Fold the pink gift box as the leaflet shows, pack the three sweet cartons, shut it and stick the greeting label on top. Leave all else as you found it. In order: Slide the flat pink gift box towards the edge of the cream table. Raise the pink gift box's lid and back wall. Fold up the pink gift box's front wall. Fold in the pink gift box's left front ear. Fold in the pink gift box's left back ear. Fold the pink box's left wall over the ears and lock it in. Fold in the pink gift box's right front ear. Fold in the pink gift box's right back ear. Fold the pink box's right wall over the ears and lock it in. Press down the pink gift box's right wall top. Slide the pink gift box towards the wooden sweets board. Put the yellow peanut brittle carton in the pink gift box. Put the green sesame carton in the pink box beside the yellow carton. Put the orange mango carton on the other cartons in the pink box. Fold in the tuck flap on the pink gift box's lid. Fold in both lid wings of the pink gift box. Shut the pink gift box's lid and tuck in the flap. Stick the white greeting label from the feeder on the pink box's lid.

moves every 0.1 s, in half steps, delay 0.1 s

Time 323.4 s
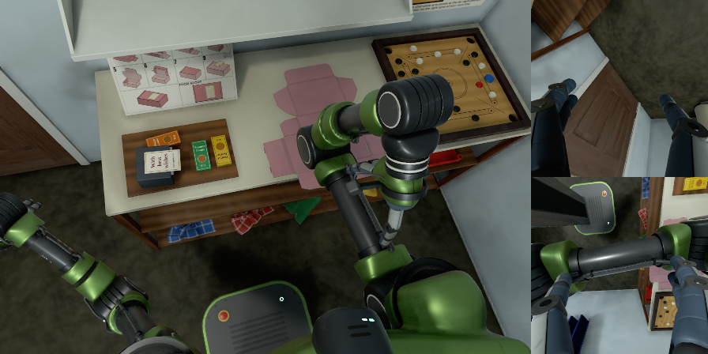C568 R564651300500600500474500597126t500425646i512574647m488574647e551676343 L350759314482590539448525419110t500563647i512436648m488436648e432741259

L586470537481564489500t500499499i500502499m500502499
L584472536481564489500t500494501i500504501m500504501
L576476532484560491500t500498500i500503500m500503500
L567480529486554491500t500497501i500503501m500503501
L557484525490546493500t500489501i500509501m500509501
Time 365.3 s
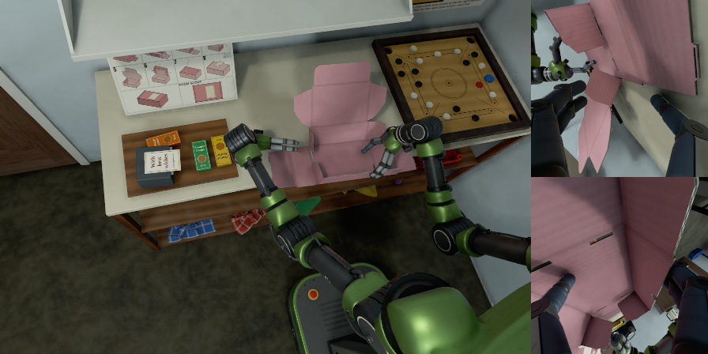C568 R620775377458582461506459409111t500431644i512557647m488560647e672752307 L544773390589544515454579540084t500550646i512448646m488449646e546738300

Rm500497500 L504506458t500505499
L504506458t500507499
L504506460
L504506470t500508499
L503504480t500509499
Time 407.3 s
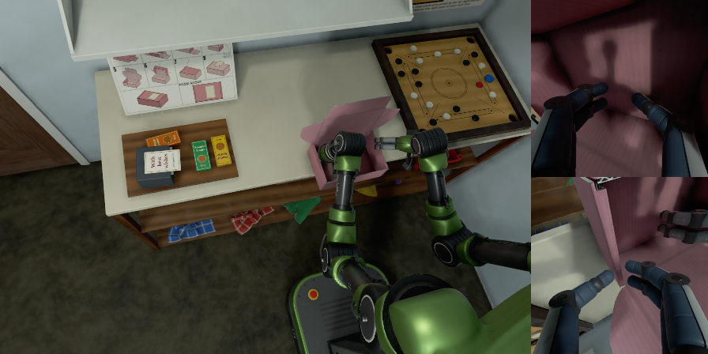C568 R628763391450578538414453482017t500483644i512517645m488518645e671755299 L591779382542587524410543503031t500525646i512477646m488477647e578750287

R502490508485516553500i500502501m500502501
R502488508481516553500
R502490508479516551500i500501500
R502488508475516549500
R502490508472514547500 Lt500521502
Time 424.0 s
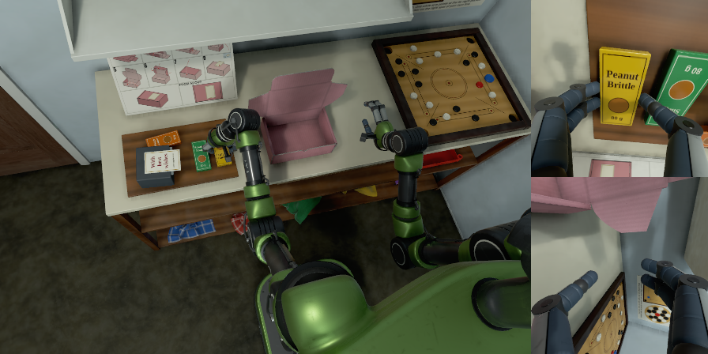C568 R610742408478536591492407535057t500462645i512536646m488536646e638757296 L487780388497599514403500475047t500532645i512468646m488468646e524743303

L526444503502504502500i500518496
L562428509504506502500t500481495i500517496
L601430513506510502500m500517496
L625432517506512500500t500482496i500516497m500516497
L635432519506514500500t500483496i500515497
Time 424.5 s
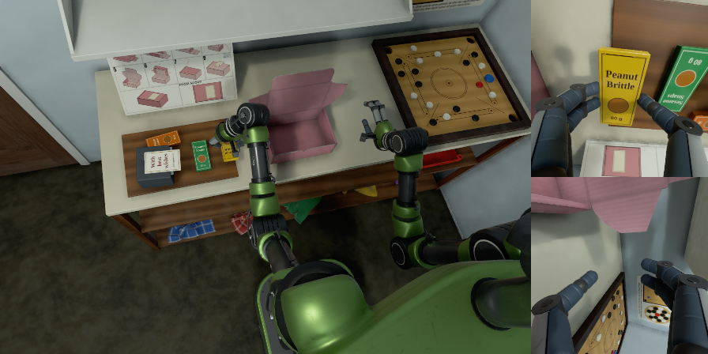C568 R610742408478536591492407535057t500462645i512536646m488536646e638757296 L495770390496599516403500478046t500531645i512468646m488468646e527743304

L637434523508516498500
L639444525510516499500
L641462527512516501500t500483496i500514497m500515497
L643486527512512501500t500484496m500514497
L631528525504502500500
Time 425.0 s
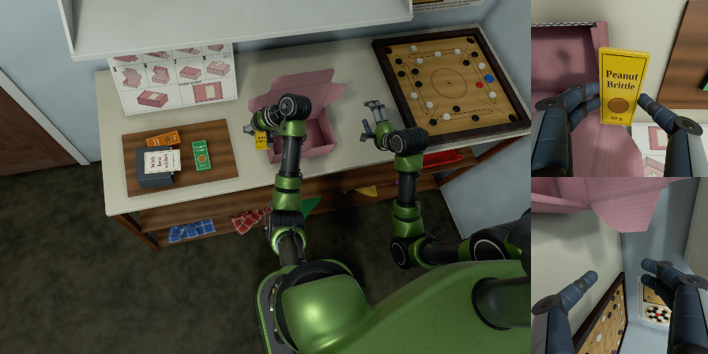C568 R610742408478536591492407535057t500462645i512536646m488536646e638757296 L527757397498597523401500490047t500532645i512468646m488468647e541740308

L611570518496490498500
L575602512488482497500
L544610508486478497500
L520594505486482497500
L506566502488486497500
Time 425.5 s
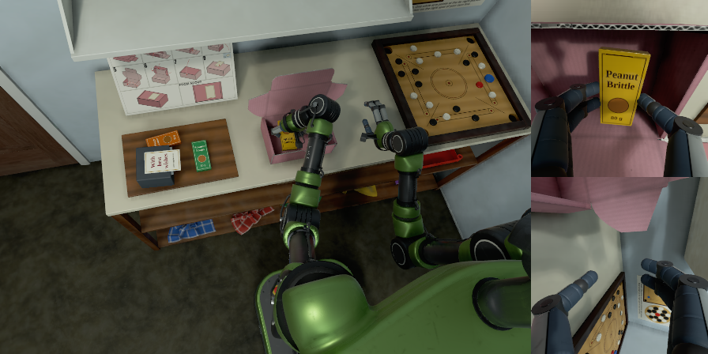C568 R610742408478536591492407535057t500462645i512536646m488536646e638757296 L546774401497598518402500481047t500532645i512468646m488468647e548737312

L500534500
L498514498
hold
L500498498500500500500
hold
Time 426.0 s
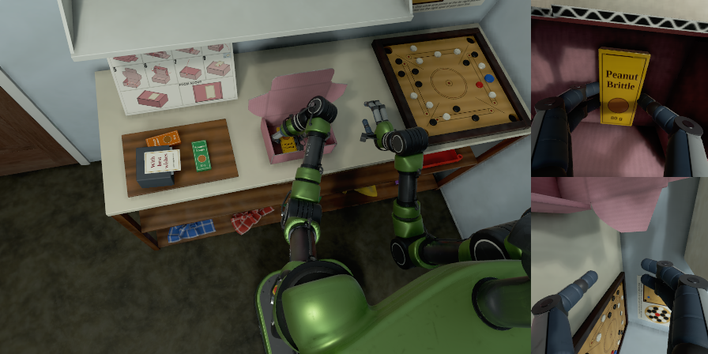C568 R610742408478536591492407535057t500462645i512536646m488536646e638757296 L547781402497599514403500477047t500532645i512468646m488468647e548735314

hold
Lt500492499i500507499m500507499
Lt500499500i500501500m500501500
Lt500501500i500498500m500498500
Lt500502500i500497500m500497500
L498500498t500503500i500496500m500496500
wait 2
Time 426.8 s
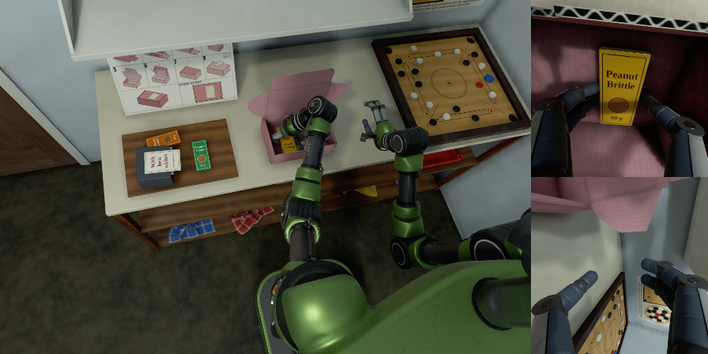C568 R610742408478536591492407535057t500462645i512536646m488536646e638757296 L547781402497599514403500477052t500535645i512465646m488465647e548735314

hold
L500484496504502500500i500498500
L500460494510508501500
L490428495512512505500t500501500
L474402499509514514500
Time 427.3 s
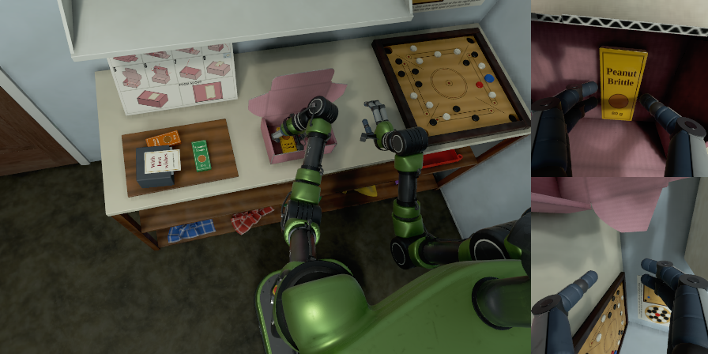C568 R610742408478536591492407535057t500462645i512536646m488536646e638757296 L546775401497598518402500480056t500536645i512463646m488463647e547737312

L452386504505512522500
L435380509503510528500t500501500
L417384508501508528500
L402392501499508526500
L386410492497504518500
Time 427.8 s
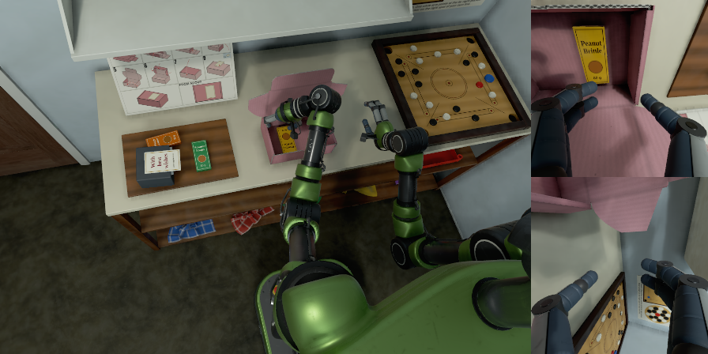C568 R610742408478536591492407535057t500462645i512536646m488536646e638757296 L532751403481596520402483488057t500537645i512463646m488463647e546734315

L371438479494500506500
L361474469492494492500
L358506459491488480500
L362538453491486474500
L368560449491486472500
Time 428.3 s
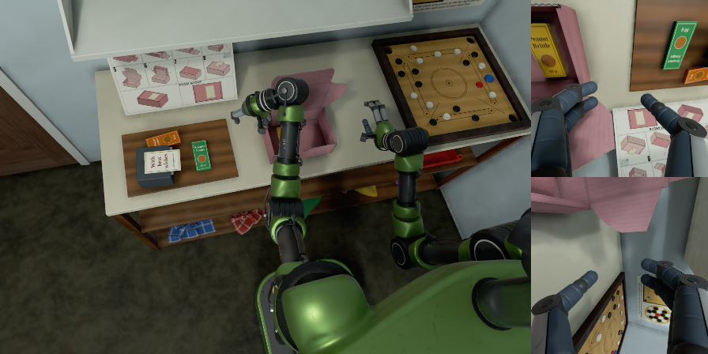C568 R610742408478536591492407535057t500462645i512536646m488536646e638757296 L504747396486598514402489484057t500537645i512463646m488463647e532735315

L380578452495488474500
L390594454501490482500
L394596458
L390588458504494498500
L404564465
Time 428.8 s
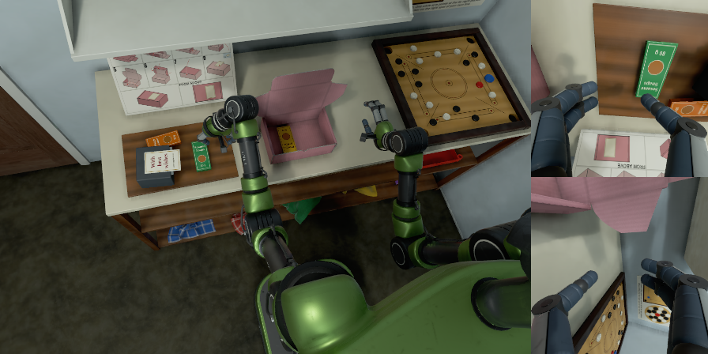C568 R610742408478536591492407535057t500462645i512536646m488536646e638757296 L480765386498599513402501478057t500537645i512463646m488463647e520741305

L439536477
L474512491
L494500498500500502500
hold
L502498498
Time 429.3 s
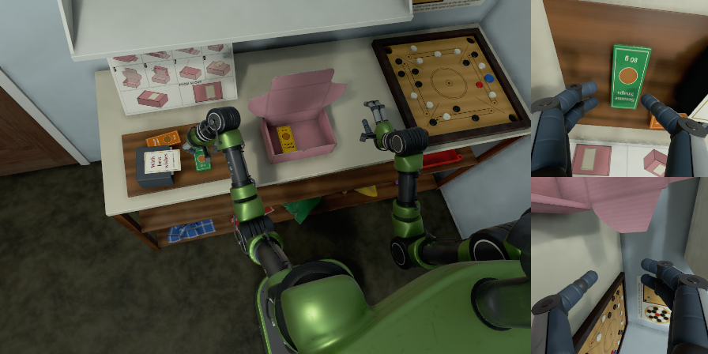C568 R610742408478536591492407535057t500462645i512536646m488536646e638757296 L472770383497599514403501477057t500537645i512463646m488463647e517743302

L502500498
L498514498
L492530498
L488542495
L486542495
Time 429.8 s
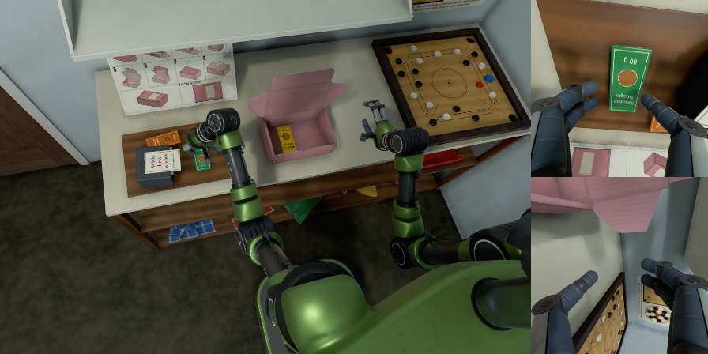C568 R610742408478536591492407535057t500462645i512536646m488536646e638757296 L471774383497599513403500477057t500537645i512463646m488463647e517743301

L490538495
L494528496t500496500i500504500m500504500
L498518498t500495500i500505500m500505500
Lm500505500
Lt500502500i500505500m500505499
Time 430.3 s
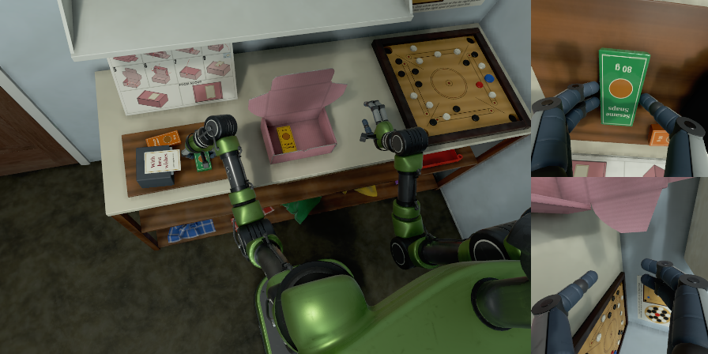C568 R610742408478536591492407535057t500462645i512536646m488536646e638757296 L470780382497599513403500477051t500534645i512466646m488467647e517744300

Lm500501499
L498500498t500495499i500503500m500503499
Lt500484497i500510499m500510498
Lt500474493i500517496m500518496
L502496498t500475492i500521495m500521494
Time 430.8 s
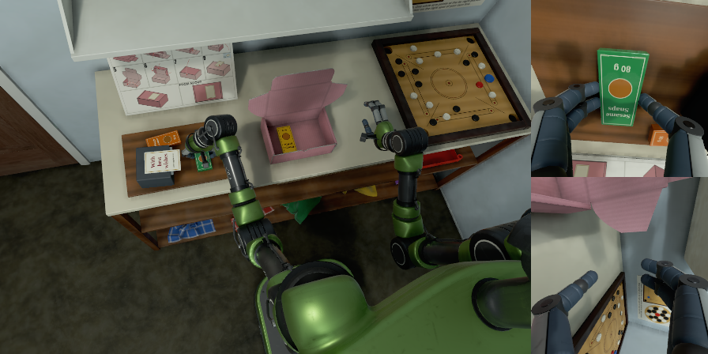C568 R610742408478536591492407535057t500462645i512536646m488536646e638757296 L470780383498599513403501477048t500532645i512467646m488468646e517744300

L518474501t500477493m500522494
L542448508502502502500t500479494i500519496m500521495
L581434516502508502500t500480494i500518496m500520495
L617434524502510502500t500481495i500517496
L639440525500512502500m500519495
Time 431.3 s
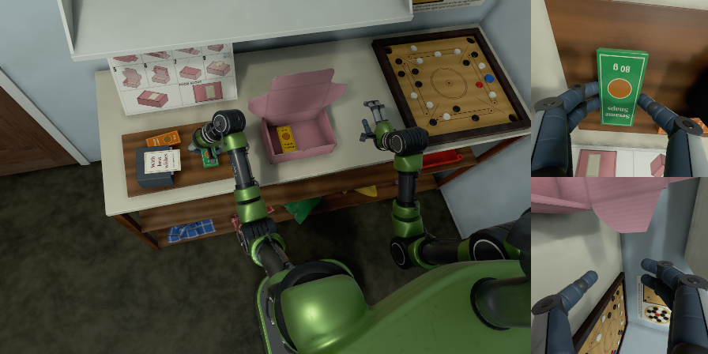C568 R609742408478536591492407535057t500462645i512536646m488536646e638757296 L481771385497599514402500480046t500531644i512468646m488468646e521744302

L647442528500510502500t500482496m500519496
L647446528502512502500i500516497m500518496
L647450528504516502500
L649456530506520500500
L651464532508522500500t500482495i500514497m500516496
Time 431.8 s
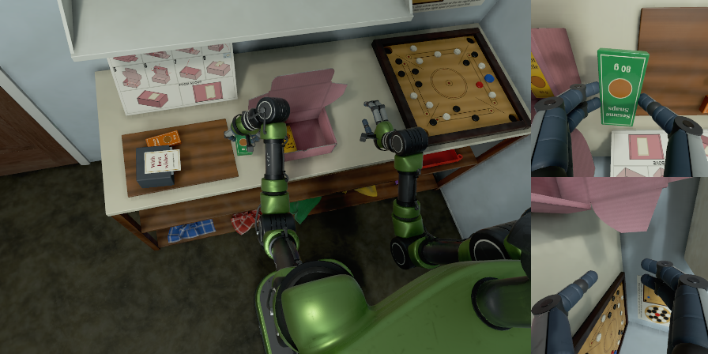C568 R610742408478536591492407535057t500462645i512536646m488536646e638757296 L508761392496599516401498489047t500532645i512468646m488469646e531742306

L650480534508518500500
L651496532508512498500t500483496m500516497
L651516532506502496500
L649536530504494494500
L643554527502484494500
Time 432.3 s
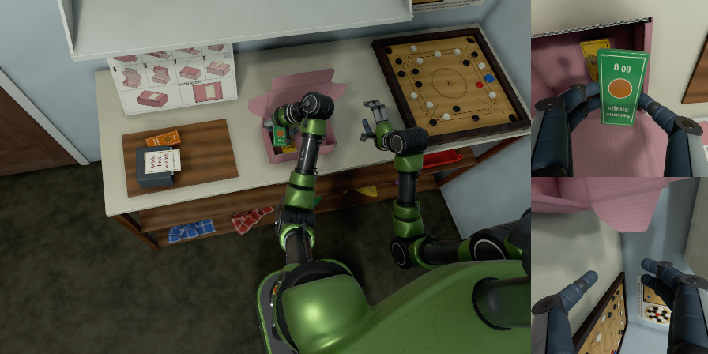C568 R610742408478536591492407535057t500462645i512536646m488536646e638757296 L541759400498598521400498497047t500532645i512468646m488469646e544739309

L631568523500478492500
L603576517496476494500
L569580514492476496500t500484496i500513497m500515496
L536572508488480499500
L512556505488484499500
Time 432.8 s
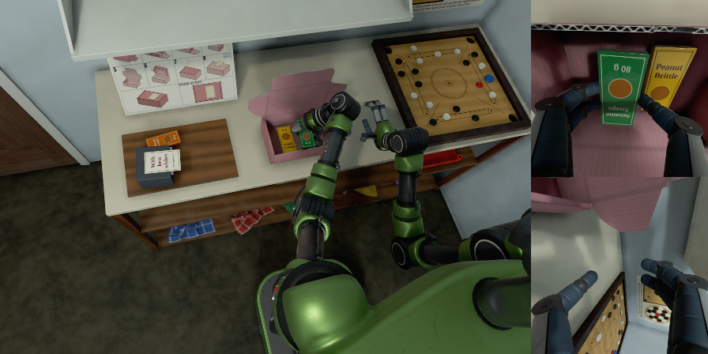C568 R610742408478536591492407535057t500462645i512536646m488536646e638757296 L564775405498598519402501482047t500532645i512468646m488469646e555732316

L502532500
L498514498496496500500
hold
L498498498
hold
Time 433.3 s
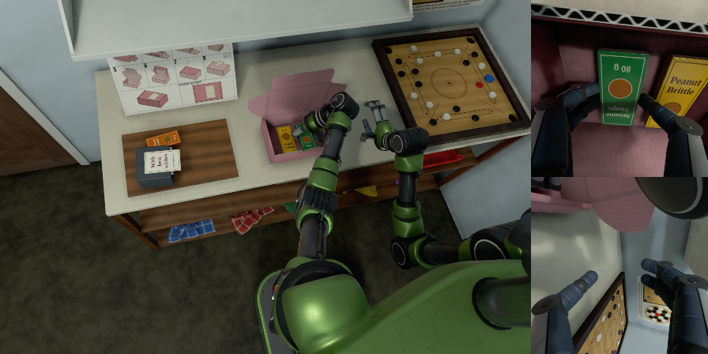C568 R610742408478536591492407535057t500462645i512536646m488536646e638757296 L565781406497599514403500476047t500532645i512468646m488469646e557727320

hold
hold
hold
L496498498
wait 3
Lt500488497i500510498m500511497
Lt500496499i500503499m500504499
Lt500501500i500499500m500499500
Lt500502500i500498500m500498500
